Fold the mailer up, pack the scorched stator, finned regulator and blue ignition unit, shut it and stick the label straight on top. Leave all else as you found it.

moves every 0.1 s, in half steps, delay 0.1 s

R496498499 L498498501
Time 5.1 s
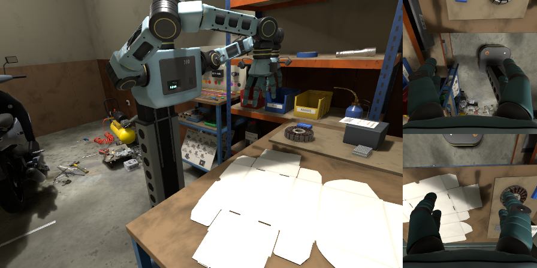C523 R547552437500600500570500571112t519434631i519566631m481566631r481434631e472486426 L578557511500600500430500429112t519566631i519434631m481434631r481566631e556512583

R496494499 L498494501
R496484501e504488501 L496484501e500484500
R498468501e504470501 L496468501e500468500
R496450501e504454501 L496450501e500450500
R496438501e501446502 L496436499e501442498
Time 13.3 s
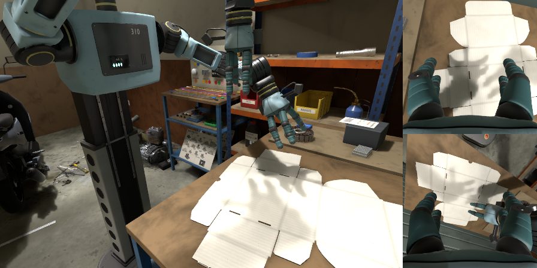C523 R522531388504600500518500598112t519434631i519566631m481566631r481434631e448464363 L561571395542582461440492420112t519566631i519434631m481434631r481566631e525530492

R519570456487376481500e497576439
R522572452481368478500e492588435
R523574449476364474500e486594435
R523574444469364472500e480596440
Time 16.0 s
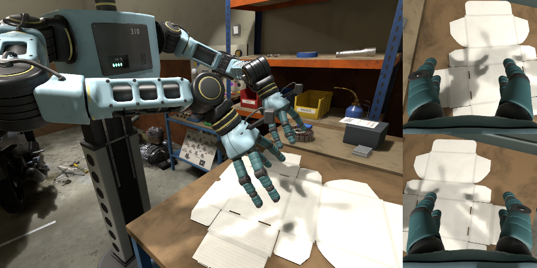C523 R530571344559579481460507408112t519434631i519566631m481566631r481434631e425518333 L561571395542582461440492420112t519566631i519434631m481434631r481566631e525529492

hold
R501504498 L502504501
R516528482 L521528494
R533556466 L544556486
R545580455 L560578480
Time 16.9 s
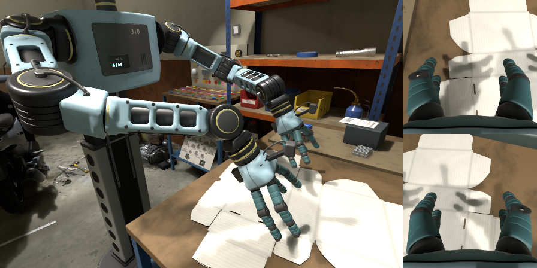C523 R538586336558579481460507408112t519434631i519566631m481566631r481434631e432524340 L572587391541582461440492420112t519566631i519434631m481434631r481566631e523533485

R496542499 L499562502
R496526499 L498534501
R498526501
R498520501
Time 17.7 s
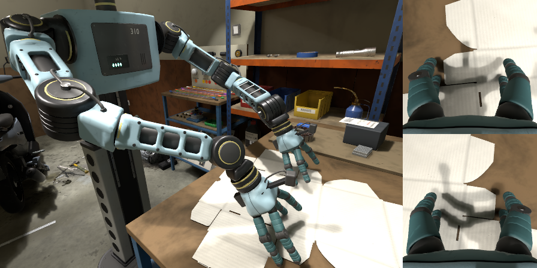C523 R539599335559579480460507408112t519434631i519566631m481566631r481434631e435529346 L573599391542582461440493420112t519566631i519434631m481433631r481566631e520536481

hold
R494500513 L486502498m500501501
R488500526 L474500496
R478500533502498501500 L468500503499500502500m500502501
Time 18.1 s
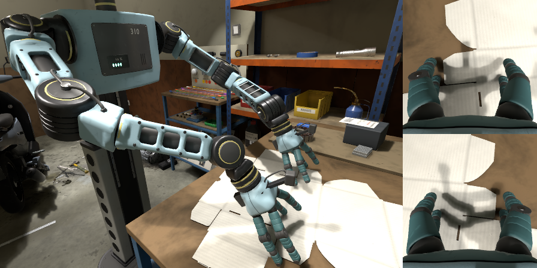C523 R539599336558579480460506408112t519434631i519566631m481567631r481434631e435529346 L572599391542582462440493420112t519566631i519434631m481432630r481566631e520536481

R465500535503498503500 L467500511501500502500
R451500540506498508500m500498501 L467500520503500505500m500504501
R441500545505498510500 L465500525502500507500
R435500550507498512500 L462500529502498507500m500503501
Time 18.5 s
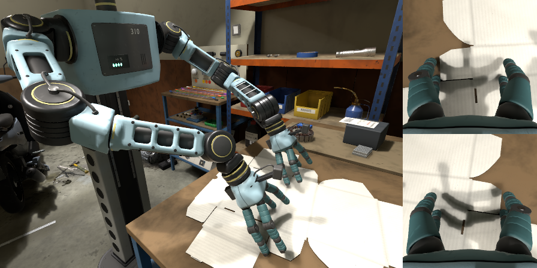C523 R533599342557580482461507408112t519434631i519566631m481568631r481434631e431529343 L567599392541583463440494420112t519566631i519434631m481433631r481566631e520537484

R433500551507498512500m500497501 L461500532504498507500m500503501
R431500551507496512500 L459500532504498507500
R430500552507496512500 L459500532503500509500
R430500552507496512500m500497501 L460500530503500509500
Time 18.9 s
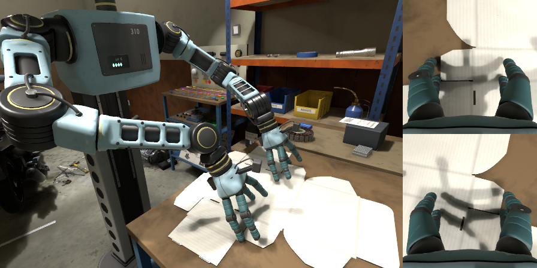C523 R522599351551585485462507408112t519434631i519566631m481567631r481434631e424529338 L561599398539585465441493420112t519566631i519434631m481434631r481566631e520537489

R430500552507496512500 L460502530504500507500
R432500553507496512500 L460502530504498507500
R432500555507494512500 L460502530504498507500
R432502555507494512500 L460502530504498507500m500502501
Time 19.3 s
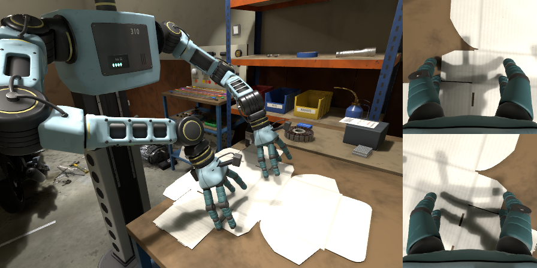C523 R510599359546588489464507407112t519434631i519566631m481566631r481434631e418530336 L555599403535588467441493419112t519566631i519434631m481434631r481566631e520537494

R432502555505494512500 L460500528504500507500
R443502546505496510500 L466500523502500507500
R459500534504496507500 L474500517
R476500518
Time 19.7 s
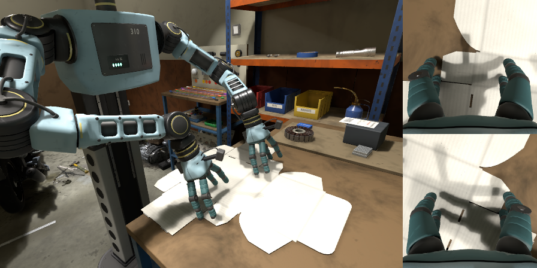C523 R500600368541591493466508406112t519434631i519566631m481566631r481434631e414530334 L548599407532589469442493419112t519566631i519434631m481434631r481566631e519537498

R489500509 L493502504
hold
hold
R498490499508504502500t500506500i500494500m500498501r500506500 L495478503505502506500t500494500i500506500m500502501r500494500
R499482498514508502500t500512500i500488500m500499500r500512500 L489456503510504509500t500488500i500512500m500501500r500488500
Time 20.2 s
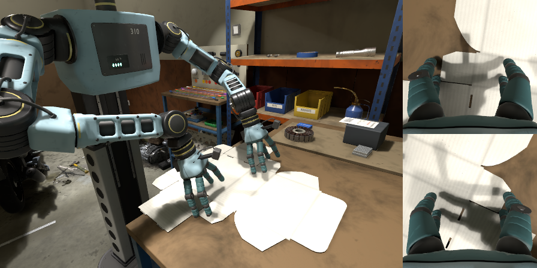C523 R498600370539592494467508406112t519434631i519566631m481566631r481434631e413530334 L547599408532590469442493419112t519566631i519434631m481434631r481566631e519536500

R500474494520510504500t500512500 L472450509513504512500t500488500i500512500r500488500
R499472489520512504500t500511500i500489500r500511500 L454460514513506512500t500489500i500511500m500499500r500489500
R496474484522512504500t500511500i500489500r500511500 L441478518515506513500t500489500i500511500m500499500r500489500
R497476480520512504500t500511500i500489500m500501500r500511500 L434488520515508513500t500489500i500511500r500489500
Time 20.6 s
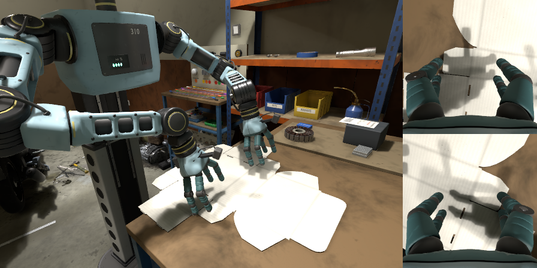C523 R498596369537593501462516409091t519447631i519554631m481565631r481446631e412528333 L543593409525593474440494420091t519553631i519446631m481435631r481554631e521534499

R496482478522512504500t500511500i500489500r500511500 L432494520515506513500t500489500i500511500r500489500
R497484476520512504500t500504499i500490499r500510499 L430496519515506513500t500499500i500505500m500501500r500496500
R495488474522512504500t500504499i500496499r500504499 L432496520515506513500t500491499i500514499m500520503r500486499
R496488472520510504500t500503500i500496500r500504500 L431496521515508513500t500496500i500504500m500505500r500496500
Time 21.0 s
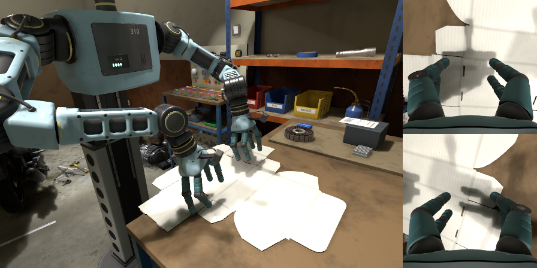C523 R497593365535593509455526414066t519460631i519542631m481566631r481459631e409527331 L532592413518597481437497422067t519541631i519458631m481434631r481542631e521534499

R494490471520510504500t500510499i500487499m500484504r500513499 L431496521514508515500i500503500m500509499r500496500
R494490471520512504500t500502500i500498500m500495500r500502500 L431500521514508515500i500499500m500505498
R493492473520512504500m500490499 L434510520515506513500m500508499
R496492472522512504500m500494498 L439524522515506513500m500510499
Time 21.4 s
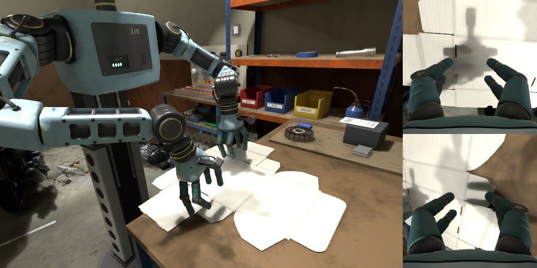C523 R497591361534592517450533420053t519466630i519534631m481560633r481466631e406525330 L522591416511599488435498424058t519537631i519463631m481444632r481537631e520535499

R496492472522510504500m500491498 L455540520515506513500m500510500
R496492472521510506500m500490499 L470552516515506513500m500511500
R496492472519512506500m500489500 L485548510t500491499i500513498m500511500r500487498
R495492476518512503500m500488500 L494536507t500480495i500531492m500527496r500470492
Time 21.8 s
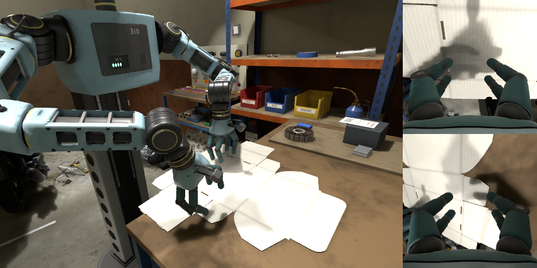C523 R496590356533590528443542429058t519463631i519537631m481550631r481463631e404525329 L512597420502600498432500427058t519537631i519463631m481457631r481537631e519537497

R495494482512508501500t500513499i500480497m500481500r500520497 L497524503501502502500t500499500i500501500m500503500r500499500
R494496492t500500501i500500501m500494500r500500501 L498520501498502499500t500509501i500489501m500497500r500511501
R492492506492500491500i500503500r500497500 L497514503491500489500i500482503m500490501
R489488516481500480500i500509501r500491501 L496514505481500480500t500511501i500488501m500489501r500511501
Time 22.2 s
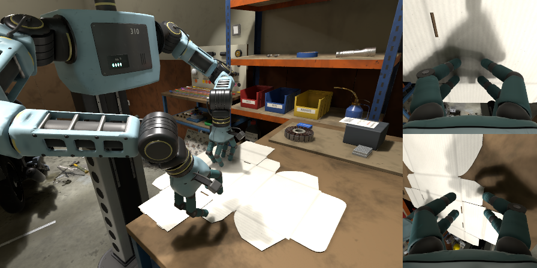C523 R495589352533588534439547436042t519470631i519528630m481534631r481472630e403525329 L511602420500600500431500428039t519529630i519474630m481471630r481526630e518538496

R487484523473500471500t500497500 L496516507473500471500t500509501i500491501m500488501r500510501
R489488524471500471500 L496516507471500471500t500509501i500493501m500488501r500511501
R501518517480500477500e479504500 L496514505479500479500m500488501r500511501
R515548506e508516507 Lt500506500i500494500m500488501r500511501
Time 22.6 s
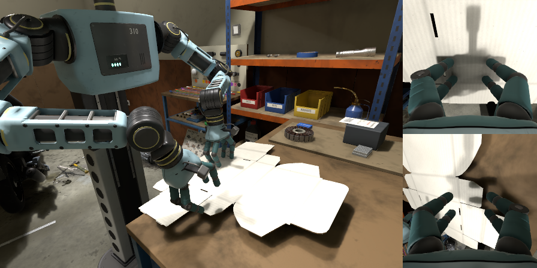C523 R493587355545587522445546430057t519463631i519536631m481537631r481464631e396524328 L511602420514598486431500428056t518536631i519464631m481467630r481533630e517538502

R525550507 Lt500504500m500489501r500509501
R527530514 L504514501500500500500t500502500i500499500m500495501r500502501
R528508525 Lt500495500i500508500m500507500r500492500
R525498528501500502500 Lt500489499i500517498m500516498r500483498
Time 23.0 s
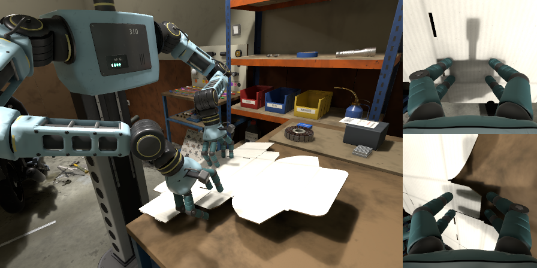C523 R497594356549585518448546428058t519463631i519537631m481537631r481463631e398526329 L510602420518597482431500428062t518540631i519462631m481463631r481538631e516538504

R520494518505500506500 L506514502505500506500t500483498i500525496m500524496r500474496
R512490508509500511500 L506514500511500512500i500520496m500520496r500478496
R510486503514500515500 L507512498516500515500t500494499i500507499m500507499r500492499
R512482503516500517500 L509510498518498516500t500500501i500494502m500495502r500504502
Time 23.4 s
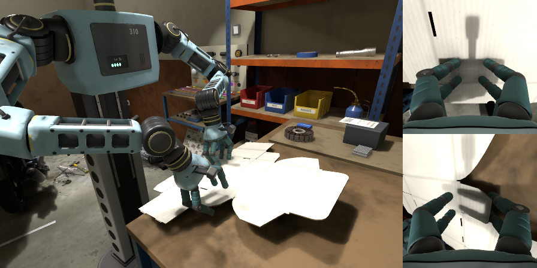C523 R500593360547586520446546429059t519463631i519538631m481537631r481463631e403527330 L510602420516597484430499428033t519529630i519481628m481480628r481521629e517538503

R515482506516500517500 L510510501518498516500t500502502i500489503m500490503r500510503
R522480511516500517500 L508510500516498515500t500504501i500489502m500488503r500512502
R530478519514500517500i500498500 L508512502517500513500i500489502m500488502r500512502
R538474528513500514500 L506512500515500513500t500504501m500489502r500510502
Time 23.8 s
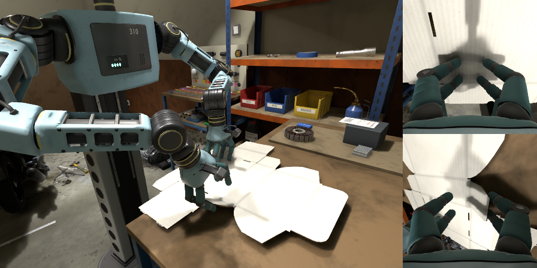C523 R502590361538588528442547434059t519463631i519538631m481537631r481463631e408526330 L511602420506600493430499428037t518530630i519477629m481478629r481523629e518538499

R547474539508500509500 Lt500505501i500490502m500490502r500508502
R550478548 Lm500491501r500508501
R553488555m500499500 Li500491501m500492501r500508501
R553502555i500498499
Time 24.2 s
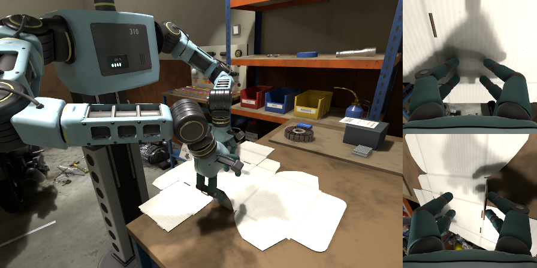C523 R509586366533588534439547436059t519463631i519538631m481538631r481463631e417526333 L511602420500600499430499428042t518531630i519474630m481472630r481527630e518538496

R549520552500500500500
R544534548 Lt501504501
R536544540m500498500 Li500494501m500494501r500506501
R527546529 Lr500506501
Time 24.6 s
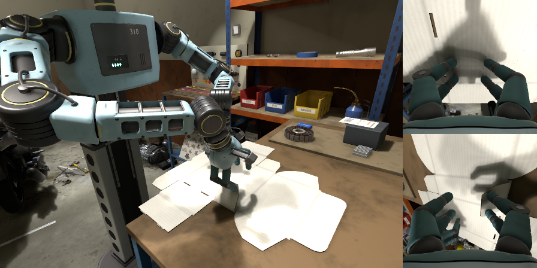C523 R517589375532588534439547436058t519463631i519537631m481538631r481463631e426528339 L511602420500600499430500428046t518532630i519470630m481470630r481529630e518538496

R516536517i500500501 Lt500504501
R505514506i500501501
R482470491
R459430475
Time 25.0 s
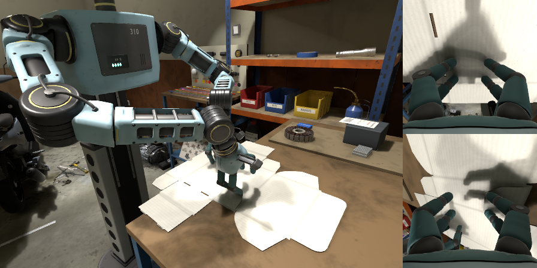C523 R521595379532588534439547436057t519463631i519536631m481537631r481463631e430531343 L511602420500600499430499428047t518532630i519470630m481470630r481530630e518538496

R429412471m500501500
R405418474
R387442488
R377466501
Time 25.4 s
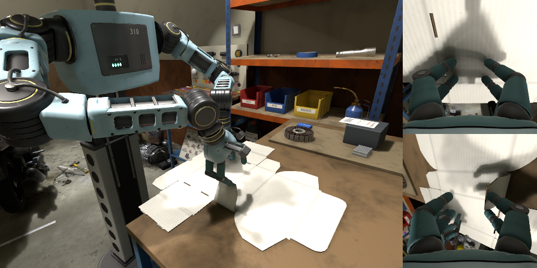C523 R511583375533588533439547436058t519463631i519537631m481537631r481463631e420526334 L511602420500600499430499428047t518532631i519469630m481469630r481531630e518538496

R371492520
R371512533
R371524541
R372528544
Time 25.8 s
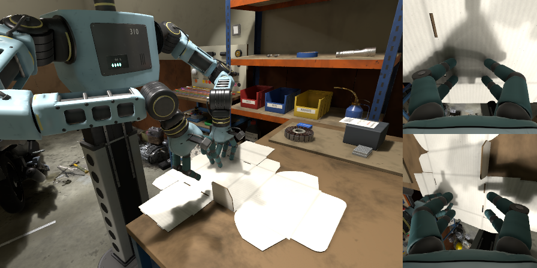C523 R490579377534588533439547436058t519463631i519537631m481537631r481463631e402523328 L511602420500600499430499428047t518532631i519469630m481469630r481531630e518538496

R374534546e411486497
R380542548
R395562551
R416576550
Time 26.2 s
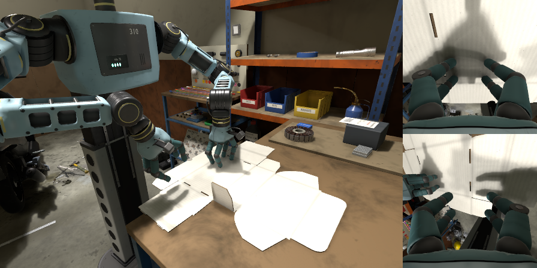C523 R469585384533588533439547436058t519463631i519537631m481537631r481463631e387522327 L511602420500600499430499428047t518532631i519469630m481469630r481531630e518538496

R449562537
R475534522
hold
hold
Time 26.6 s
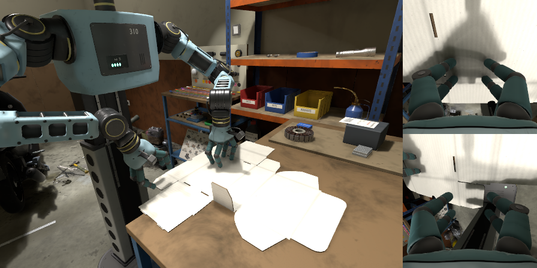C523 R458595391533588534439547436058t519463631i519537631m481537631r481463631e381525330 L511602420500600499430499428047t518532631i519469630m481469630r481531630e518538496

hold
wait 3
R504502499
hold
hold
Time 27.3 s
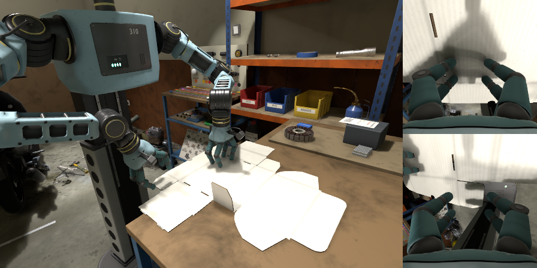C523 R458595391533588534439547436058t519463631i519537631m481537631r481463631e381525330 L511602420500600499430499428047t518532631i519469630m481469630r481531630e518538496

hold
hold
R504528499
R506552502500498500500
R512552508
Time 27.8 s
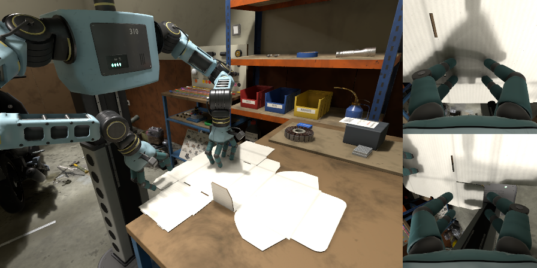C523 R459598391533588534439547436058t519463631i519537631m481537631r481463631e382525330 L511602420500600499430499428047t518532631i519469630m481469630r481531630e518538496

R518530518
R524510524
R526496526
R519478520
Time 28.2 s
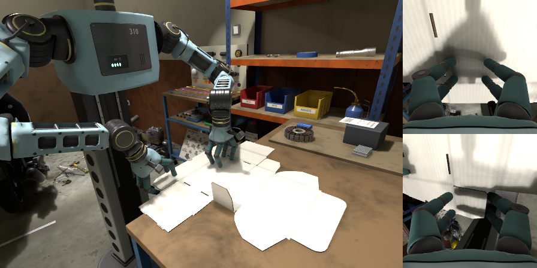C523 R462603394532588534439547436058t519463631i519537631m481537631r481463631e385530331 L511602420500600499430499428047t518532631i519469630m481469630r481531630e518538496

R513456512
R511442512
R516436517m500498500
R526438526i500498500
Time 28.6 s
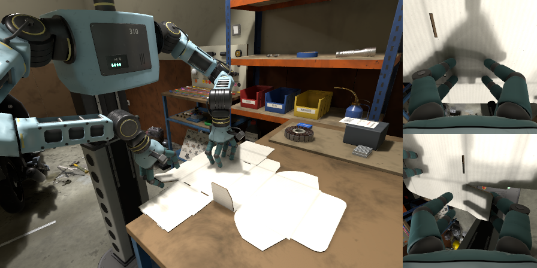C523 R464596396532588534439547436059t519463631i519538631m481538631r481463631e388530331 L511602420500600499430499428047t518532631i519469630m481469630r481531630e518538496

R534444535m500498500e548502500
R541456545
R547470551i500498499
R551488555m500498500
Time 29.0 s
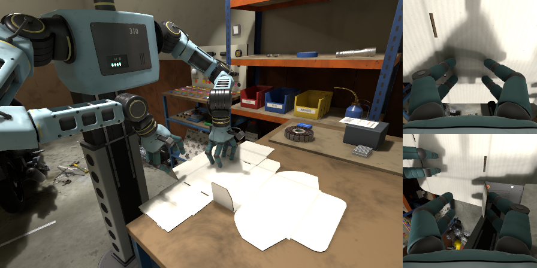C523 R470587402532588534439547436059t519463631i519538631m481538631r481463631e395531331 L511602420500600499430499428047t518532631i519469630m481469630r481531630e518538496

R553504555
R549520552i500498500
R544534548m500498500
R535544537
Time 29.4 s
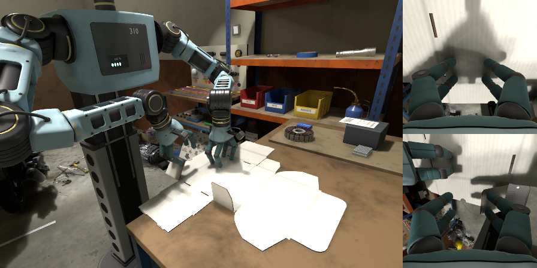C523 R479588411532589534439547436058t519463631i519537631m481537631r481463631e407536336 L511602420500600499430499428047t518532631i519469630m481469630r481531630e518538496

R527544529
R516534517i500501500
R505514506
R486468485503500497500
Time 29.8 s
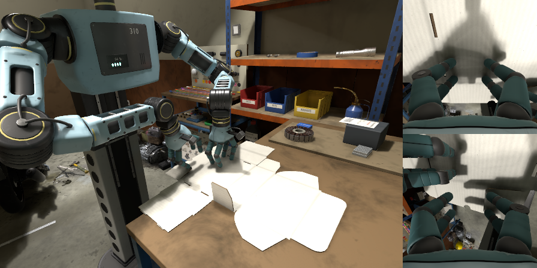C523 R483595415532588534439547436057t519463631i519536631m481536631r481463631e413540341 L511602420500600499430499428047t518532631i519469630m481469630r481531630e518538496

R465426465504500495500
R445408440506500495500m500501500
R429416421506500495500
R424446405509498498500
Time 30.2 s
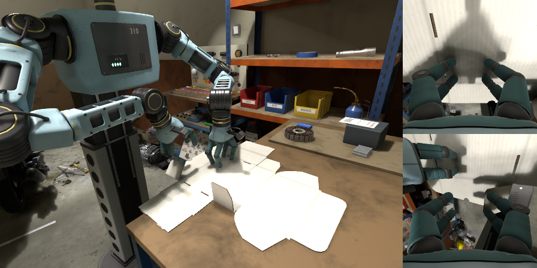C523 R477584409534587536440550437058t519463631i519537631m481536631r481463631e407536336 L511602420500600499430499428047t518532631i519469630m481469630r481531630e518538496

R423476392510496501500
R424504384509498498500
R427520379506500493500
R427530379502502492500
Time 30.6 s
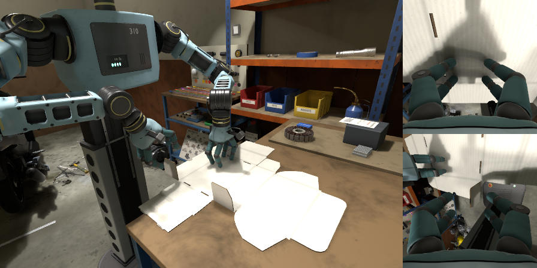C523 R466579394535585540442553439058t519463631i519537631m481536631r481463631e385523328 L511602420500600499430499428047t518532631i519469630m481469630r481531630e518538496

R430538384502502492500
R436562400502502494500
R445586419504502495500
R466598452
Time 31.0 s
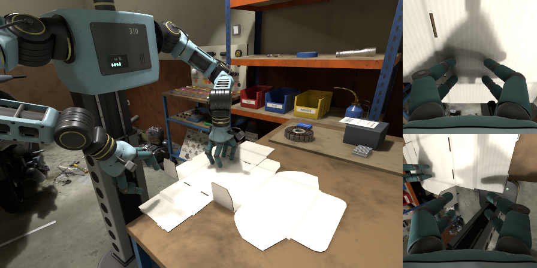C523 R452587372540582542444558441058t519463631i519537631m481536631r481463631e366510330 L511602420500600499430499428047t518532631i519469630m481469630r481531630e518538496

R489592482
R508562509
R520532523
R527508529e527520493
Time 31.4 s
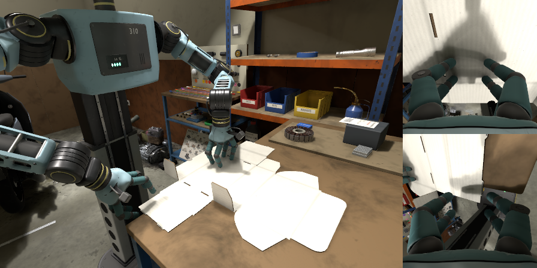C523 R450601368541581543444559442058t519463631i519537631m481536631r481463631e366514331 L511602420500600499430499428047t518532631i519468630m481468630r481531630e518538496

R529494529
R524462524
R519430520
R520406516
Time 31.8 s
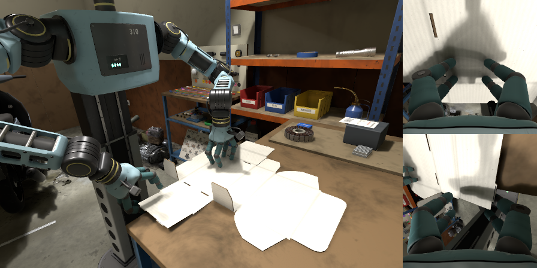C523 R454599373540581542444559441059t519463631i519538631m481536631r481463631e370516330 L511602420500600499430499428047t518532631i519468630m481468630r481531630e518538496

R526400518
R539402524i500499501
R550410529
R560418538
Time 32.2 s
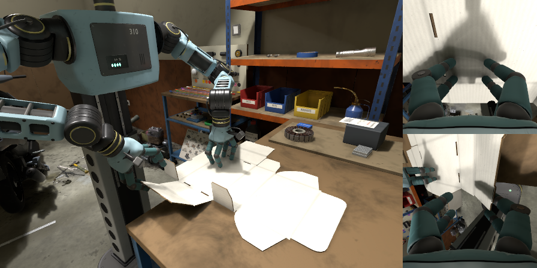C523 R459582376540581542444558441060t519463631i519539631m481536631r481463631e369512329 L511602420500600499430500428047t518532631i519468630m481468630r481531630e518538496

R566428544i500497500
R570438552i500496500
R574448559
R574462568i500496500
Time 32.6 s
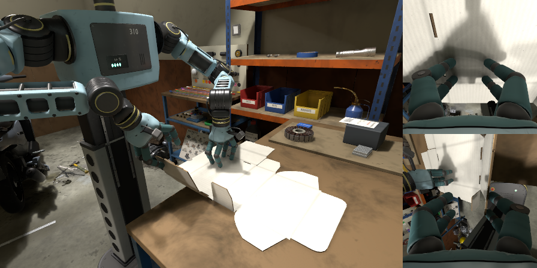C523 R470570384540581542444558441060t519463631i519539632m481536631r481463631e379515327 L511602420500600499430499428047t518532631i519468630m481468630r481531630e518538496

R574476574e609536505
R573492578i500497499e611536514
R565498569i500497499
R522486523
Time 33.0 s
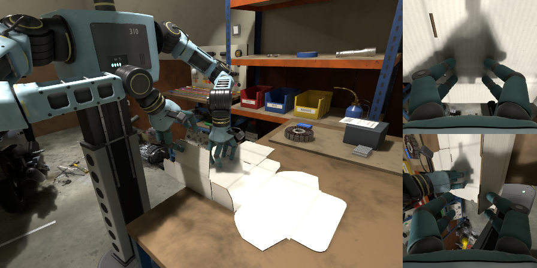C523 R483566396540581542444558441058t519463631i519537631m481537631r481463631e397522327 L511602420500600499430499428048t518532631i519468630m481468630r481532630e518538496

R471466471
R432454428
R418454417i500499500
R439470438
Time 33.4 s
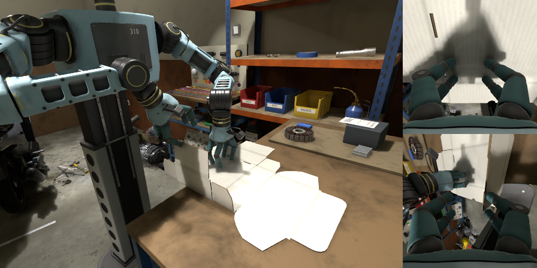C523 R480562393541581542444558441056t519463631i519535631m481537631r481463631e396520326 L511602420500600499430499428048t518532631i519469630m481469630r481532630e518538496

Ri500501500
R492496491
Ri500502500
hold
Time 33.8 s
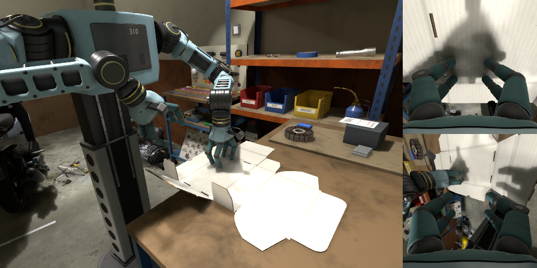C523 R473558386541581542444559441057t519463631i519536631m481537631r481463631e384514325 L511602420500600499430499428048t518532631i519468630m481468630r481532630e518538496

hold
hold
R519506514499524510500t500494500i500506500m500506500r500494500 L499498504
R539510530500546521500 L503480505
R555514541500564529500 L522450509493500508500
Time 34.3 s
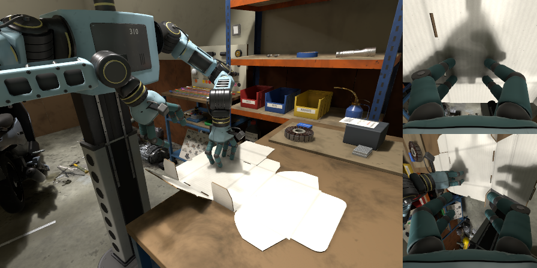C523 R474559386541582540439557445063t519460631i519539631m481539631r481461631e385514325 L511601420500600500430500428051t518533631i519466631m481466630r481533631e518538496

R559512547499570531500m500503500r500497500 L548422514485500514500t500503500i500497500m500497500r500503500
R557516548497572532500 L579422515479498521500
R555520547497572532500e636526542 L599438510477498522500t500501500
R548532541497572530500 L615458505477498522500e507474525
